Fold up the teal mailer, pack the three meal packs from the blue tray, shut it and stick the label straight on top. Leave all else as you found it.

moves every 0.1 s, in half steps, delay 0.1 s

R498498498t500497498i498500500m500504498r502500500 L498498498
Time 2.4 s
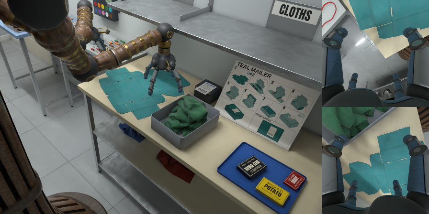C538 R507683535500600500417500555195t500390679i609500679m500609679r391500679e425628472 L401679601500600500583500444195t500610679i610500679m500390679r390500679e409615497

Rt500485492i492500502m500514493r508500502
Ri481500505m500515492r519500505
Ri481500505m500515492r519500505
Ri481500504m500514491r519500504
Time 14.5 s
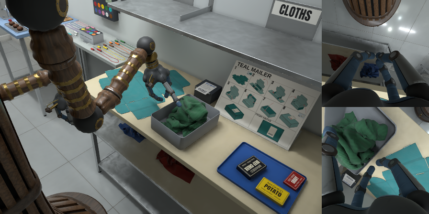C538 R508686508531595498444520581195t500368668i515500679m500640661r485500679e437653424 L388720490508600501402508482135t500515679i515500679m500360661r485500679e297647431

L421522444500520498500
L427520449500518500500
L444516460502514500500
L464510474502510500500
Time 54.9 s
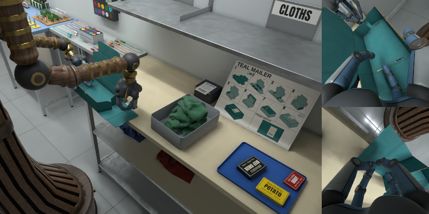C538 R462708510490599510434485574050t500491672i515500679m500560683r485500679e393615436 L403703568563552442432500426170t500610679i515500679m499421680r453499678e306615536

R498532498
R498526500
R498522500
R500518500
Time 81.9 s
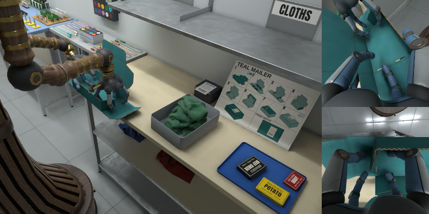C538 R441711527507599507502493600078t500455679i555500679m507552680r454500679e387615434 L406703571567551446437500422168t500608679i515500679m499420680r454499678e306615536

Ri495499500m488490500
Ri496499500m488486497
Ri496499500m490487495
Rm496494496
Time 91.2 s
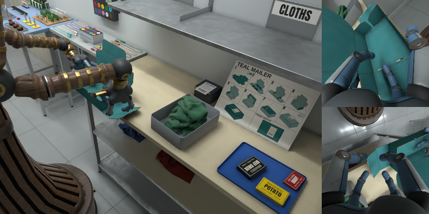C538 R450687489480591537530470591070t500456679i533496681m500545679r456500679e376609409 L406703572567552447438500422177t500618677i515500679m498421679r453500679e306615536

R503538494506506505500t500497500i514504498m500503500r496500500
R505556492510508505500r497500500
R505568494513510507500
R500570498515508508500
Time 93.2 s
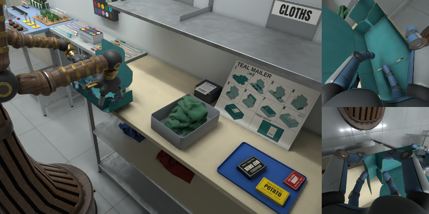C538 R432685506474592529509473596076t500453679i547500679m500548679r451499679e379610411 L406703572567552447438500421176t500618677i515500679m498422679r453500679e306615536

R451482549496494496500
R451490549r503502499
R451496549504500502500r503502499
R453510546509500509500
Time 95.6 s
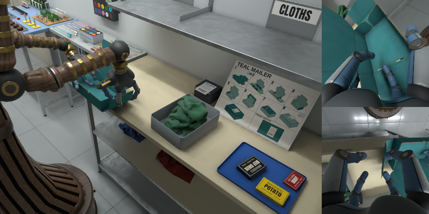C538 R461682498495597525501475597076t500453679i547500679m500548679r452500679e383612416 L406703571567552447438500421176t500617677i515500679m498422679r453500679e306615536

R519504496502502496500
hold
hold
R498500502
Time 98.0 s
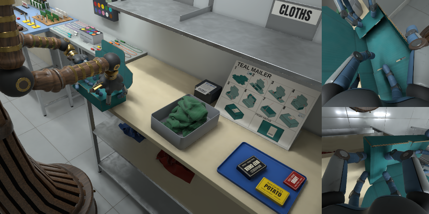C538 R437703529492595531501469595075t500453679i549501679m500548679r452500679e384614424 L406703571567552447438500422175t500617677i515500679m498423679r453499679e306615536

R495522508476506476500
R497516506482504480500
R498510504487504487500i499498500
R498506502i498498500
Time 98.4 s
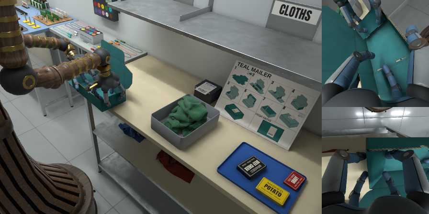C538 R437707530506598518501482598075t500453679i550501680m500548679r452500679e385614428 L406703571567552447438500421175t500617677i515500679m498423679r453499679e306615536

R498502500498500498500i498498500
Ri497498500
Rr500500499
Ri497498499 Lt500506496m503504499r487501500
Lt500512493m505506499
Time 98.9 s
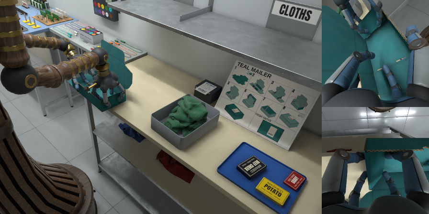C538 R436707530507598517501483599076t500452679i549500680m500548679r452500679e385614428 L406703571567552447438500421176t500619676i515500679m498423679r453500678e306615536

Ri497498499 Lt500512493m506508499r486502501
Lt500501500m505509499r482502503
Ri496498499 Lt500494503m504510499r482501503
Rr501501500 Lt500493504m501510500r482499503
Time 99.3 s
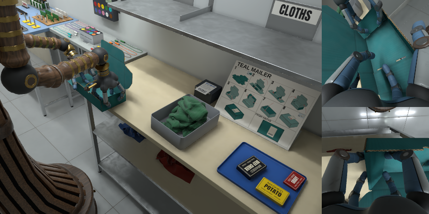C538 R436707530507598517501483599076t500452679i549500679m500548679r452500678e385614428 L406703572567552447438500421180t500625673i515500679m502425678r455501677e306615536

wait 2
Ri496498499
Rt500499500
hold
Ri496498499r501501501
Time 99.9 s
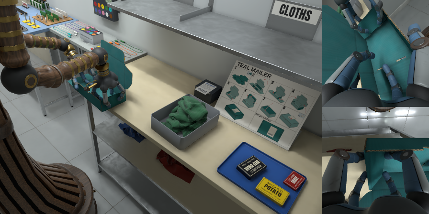C538 R436707530507598517501483599077t500451679i548500679m500548679r452500679e385614428 L406703572567552447438500421176t500621675i515500679m502425679r455501677e306615536

hold
R500500498t500503500i495499499m500497500r500501500
R502502498t500505500i494500500m500495500
R502504496498500498500t500505500m500495500r499500500
R504504496t500499500i494500500m500495500
R504504496498500498500i493500499m500495500
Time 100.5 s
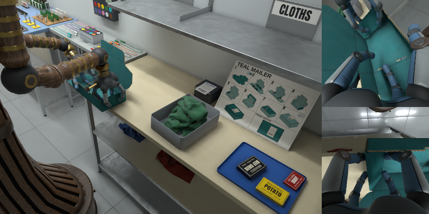C538 R437708530508598516501484599068t500455679i545501680m500543679r452500679e385614428 L406703572567552447438500421176t500621675i515500679m502425679r455501677e306615536

R504504496i499499499m500495500
R502504496496500500500m500495500
R505506494m500495500
R505506494498500498500i499499500m500495500
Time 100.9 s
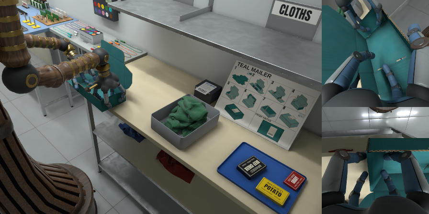C538 R438709529508599514501486599065t500453679i545501679m500537679r451500679e386615430 L406703572567552447438500421176t500621675i515500679m502425679r455501677e306615536

R503506494498500498500t500501500m500499500r502500500
R501504494496500498500t500506498i492500497m500492496r509500497
R503504494m500492496
R505504494496502500500
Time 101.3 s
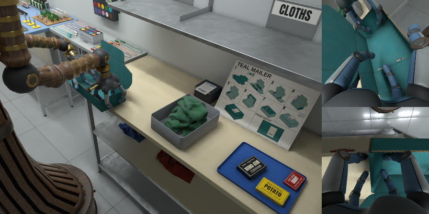C538 R439710528509599512501488599055t500458677i539501677m501532677r459500677e386615430 L406703572567552447438500421176t500621675i515500679m502426679r455501677e306615536

R505504494m499496499
R502504496t500502500i497499500m499496499r502500500
R503504494498500498500m499495498r503500499
R503504494496500498500t500503499i496500499m499494498r504500499
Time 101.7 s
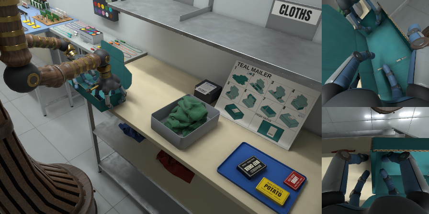C538 R440710528510599511502489599052t500460677i537500677m502531677r461500676e386615431 L406703572567552447438500422176t500621674i515500679m502426679r455502677e306615536

R503504494i495500498m498493497r504500499
Rt500503499i494499498m498492497r504500499
Rt500503499i493499497m498491496r504500499
Rt500503499i492499497m498490496r504500498
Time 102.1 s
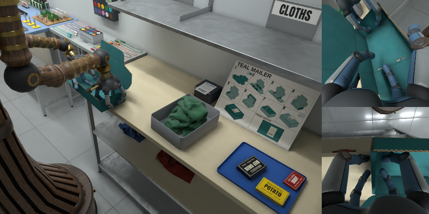C538 R440711528510599510502490599048t500463676i536501676m502530676r466500675e386615431 L406703572567551447438500422176t500621674i515500679m502426679r455502677e306615536

R503502494502500502500t500503499i491499497m498489496r504500499
R503502494507500507500i492499497m498489495r504500498
R505502492511498513500t500502499i492499497m498489495r504500499
R505502490517496516500t500502499i493499497m498489495r503500499
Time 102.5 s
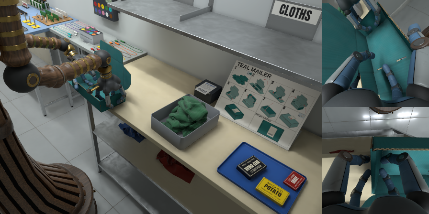C538 R440711528503599517501483599040t500466675i531502674m502526675r471500673e386615430 L406703571567551446438500422174t500622674i515500679m503427679r455502677e306615536

R505502490520496518500t500503499i492498497m498489495r503500499
R507502489518498518500t500507498i488498495m498484493r508500497e505498486
R505500492507500507500t500508498i487498495m498484493r509500497
R500500496493502493500i486498494m497483492r510501496
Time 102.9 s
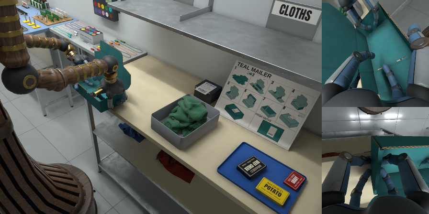C538 R440711528494596526502474597031t500472673i528502674m504523675r473498673e386614428 L406703571567551446438499422174t500622674i515500679m503428679r455502677e306615536

R498500498481502484500t500504499i486498494m496483491r510502496
R498502500478504480500t500504498i486497494m496482491r511503495
R498504498480504480500t500505497i486497493m496482490
R498504496480504482500t500507497i486496493m495482490r512504494
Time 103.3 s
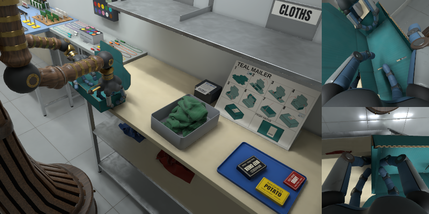C538 R440711528507599513502487599029t500472674i524505673m506520674r474496673e387615431 L406703571567551446438499422174t500622674i515500679m503428679r455502677e306615536

R498504496483504484500t500508496i486495493m494482490r513504493
R500502496489502489500m493482489r514504492
Rt500510494i486495492m493482489r515504491 Lm496496500r484498502
Ri487495492m494482489r516504491 Lt500502499m493494500r482495503
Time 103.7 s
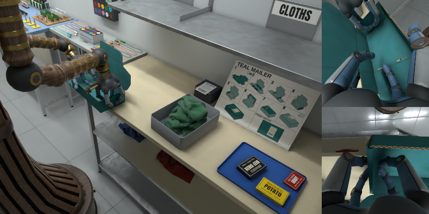C538 R440711528514599506503494600023t500473673i520504671m505516672r476496672e387615433 L406703571567551446438499422175t500622674i515500679m503428679r455502677e306615536

Rt500509495i488496493 Lt500505498m491492499r482494503
R498500498498500498500t500508496m496484490r514504492 Lt500507497m492496499r482492503
Ri490499495r513504492 Lt500501500m498500500r482492503
Rt500509496i486501493m498483489r517503490 Lt500494502m504504500
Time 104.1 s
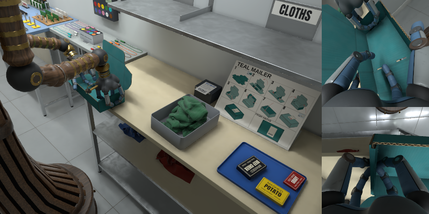C538 R440712527514599505503495600013t500478671i515500668m503511669r480496670e387615433 L406703571567551446438499422189t500629671i515500679m493420678r455499678e306615536

Rt500511496i485500492m498482489r518503490 Lt500499499m506505501
R502500504t500511495i484499491m499481488r519503490 Lt500502497m509508501r482497503
R507500511500496500500t500511494i484500490m498479486r519503489 L500508502500496496500t500499498m510511500r482499503
R513498515500492500500t500512493i482500488r519504488 L500508502500494496500t500496502m510513499r482501503
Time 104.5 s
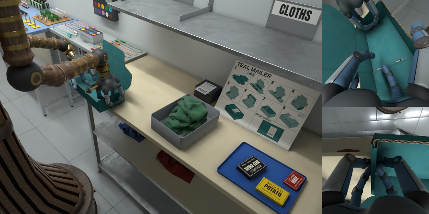C538 R441712528514599505501495600010t500480672i514500669m503509670r483495670e388615434 L406703571568551448439499420183t500626670i515500679m502423679r455499678e305615535

R516498518500492500500m497478484r520504488 L500506502498492496500t500495504m507514499r482501503
R516498518500492498500t500513492i481500487m497478483r520505487 L500506502498492496500
R515498515500492498500 L500508500498492496500
R511498511m497477482r519505487
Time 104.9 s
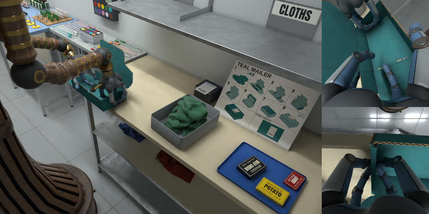C538 R444712532514599506495495600009t500480672i514500670m503509670r484495670e389615438 L407703573571551452444499417175t500624673i515500679m507429679r454502679e303616534

R505498507498498500500 L498508496t500498501m488493499r487496500
Lt500500501m488490499r487495500
R500500500500500498500 Lt500501500m488488499r487494501
Rr518505488 Lt500502500m491493499r483494503
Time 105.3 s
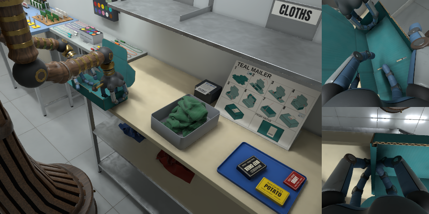C538 R445712533514599506494495600009t500480672i514500670m503509670r484495670e389616440 L407703573571551452445499417186t500624673i515500679m494418678r456500677e303616533

Lt500503499m501502500
Rt500512493 Lt500501499m506507501r482495503
Rm497476481 Lt500500498m508507501r482496503
R500500498 Lt500495502m504505501r482497503
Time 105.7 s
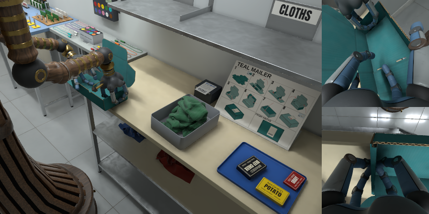C538 R445712533514599506494495600009t500480672i514500670m503509670r484495670e389616439 L407703573571551452445499416184t500626672i515500679m498422679r455499677e303616533

Lt500495502m504506500
R500500498 L500508498498500496500m505508500r482497503
Lt500498501m506510500r482498503
Rm497476480 Lt500501500m505512500
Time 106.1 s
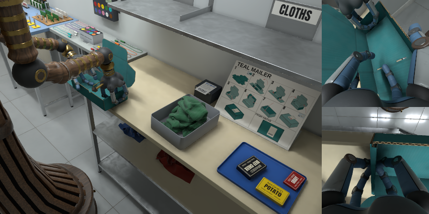C538 R445712533514599506494495600009t500480672i514500670m503509670r484495670e389616439 L407703573572551453445499416179t500622674i515500679m501424679r455500678e303616533

Rt500497499i498500502m499494495r501502497 Lm503512500
Rt500487502i516500508m499507500r493501500 Lt500500501m501512499
Rt500480505r492504500
Rt500482506i514500505m497508500r492506499
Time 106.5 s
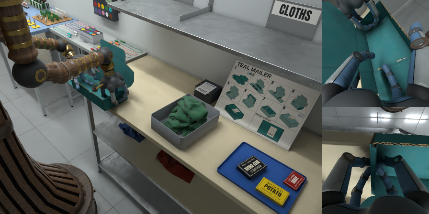C538 R445712533514599506494495600026t500468674i525500676m503514670r479496670e389616439 L407703573572551453445499416177t500625673i515500679m502429679r454501678e303616533

Rt500498502i510500503m497508500r492503499 L498508496500500496500
Rt500506501m499511503r488500504
Rm500514506r490499505
Rt500502501m500513506r497500503
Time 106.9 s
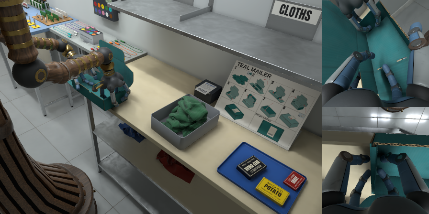C538 R445712533514599506494495600041t500467677i534500679m501528674r466499673e389616439 L407703573571552453445499416175t500625674i515500679m502430679r454501678e303616533

Rm499509505r501501503
Rt500499501m499505503r503501502
Rt500499501m500502502r501500502
Rr499500503
Rm500500501r498500503
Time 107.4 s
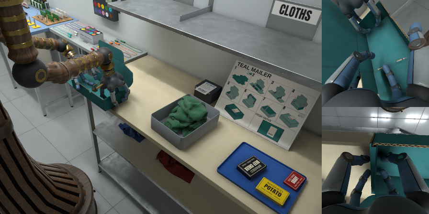C538 R445712533514599506494495600050t500466679i534500679m500535678r466500678e389616439 L407703573572552453445499416175t500625674i515500679m502430679r454501678e303616533

R500498498
R498484498500500502500r499500501
R494466495500502504500
R493446493501502508500
R493430493501502510500
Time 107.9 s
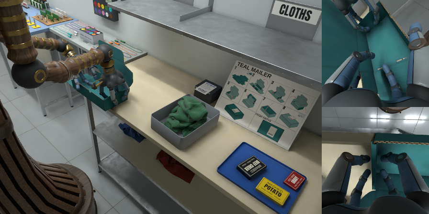C538 R444703532510599506495494600049t500466679i535500679m500535679r465500679e388615437 L407703573572552453445499416175t500625674i515500679m502430679r454501678e303616533

R490430495499504510500
R488442499499504508500
R483464512497502508500
R478486524495500506500
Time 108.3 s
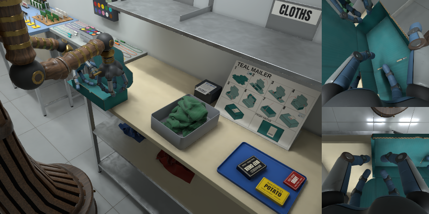C538 R441693533505600506497494600049t500466679i535500679m500535679r465500679e388615437 L407703573572552453445499416175t500625674i515500679m502430679r454500678e303616533

R482504520496500504500
R491514509
R496516502
R498516498
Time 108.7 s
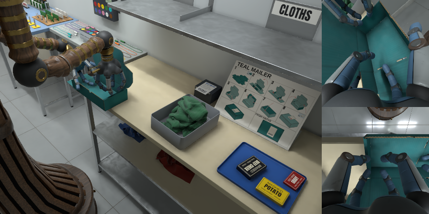C538 R439695536504600503498497600049t500466678i535500679m500535679r465500679e389616441 L407703573572552453446499416174t500624674i515500679m502431679r454501678e303616533

R498514498
R500520500t500497502
R500524500t500495503
R500526500t500492505 Lt500496501m498493500r487500501
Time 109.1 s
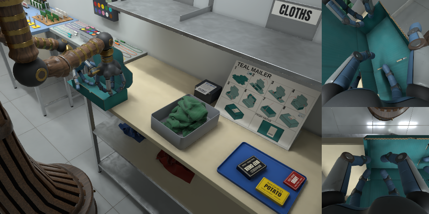C538 R439696535504600502498498600047t500468677i535500679m500535679r465500678e389615442 L407703573572551453445499416174t500624674i515500679m502430679r454500678e303615533

R500532500t500490506 Lt500500498m497489500r486500501
R500536500t500488507r500500501 Lt500504495m496485499r485500501
R500536500506498503500 Lt500502498m499495500r483501503
Rt500487507 Lt500498502m501503500r482501503
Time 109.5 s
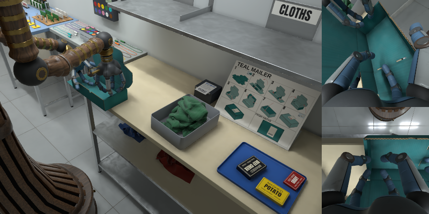C538 R439696535505600500498500600047t500468678i535500679m500535679r465500679e390615443 L407703573572551453445500416187t500625671i515500679m498418679r455499677e303615533

Rt500485507r500500501 Lt500496504m502507501r482502503
Rt500485507r500501501 Lm501505500r482502503
Rt500501501i498500500m500498500r503501500
R502522496t500507500i492500500m500492500r508501499
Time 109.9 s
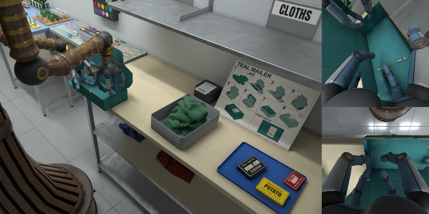C538 R439696536505600499498501600048t500467678i534500679m500534679r466499679e390616444 L407703573572551453445500416177t500622675i515500679m500425679r454500678e303615533

R502504496t500511500i488500500m500488500r514501499 Lt500502499r482501503
R500484500t500511501i488500500m500488500 Lt500505497r482500503
R498468504510500505500t500504499i492500497m500492497r508500497 Lt500507496r482499503
R487472509513500509500t500515491i475500486m500475486r524500486 Lt500506496r482497503
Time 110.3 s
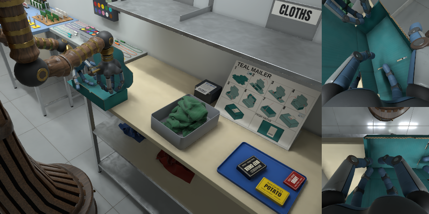C538 R439692536503600503497497600024t500478679i522500679m500522679r479500678e389616441 L407703573572552453445500416182t500627672i515500679m500425679r454503679e303616533

R476490516517498516500t500502500i499500500m500499500r500500501 Lt500498501r482494502
R468504523522498520500t500502499i497500499m500497499r502500499 Lt500493504r483492502
R461512528526498525500t500508496i488501493m500488493r511500493 Lt500493504r483492502
R463516529524498526500t500518489i475500483m500475483r525500483 Lt500496502r484493502
